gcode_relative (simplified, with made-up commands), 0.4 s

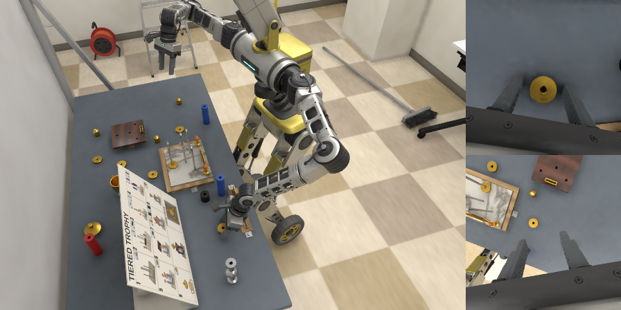R 336 -289 293, 28 9 -96, 31 -95 0, 50. L 449 336 15, 37 -22 -90, -51 -86 0, 61. Base. Camera 735 944 1106, -34 -60 -73, -85 52 -4

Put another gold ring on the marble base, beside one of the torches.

T2 G91 G1 X-0.4 Y-0.2 Z0.4 A0.0 B0.0 C0.0 S0.7
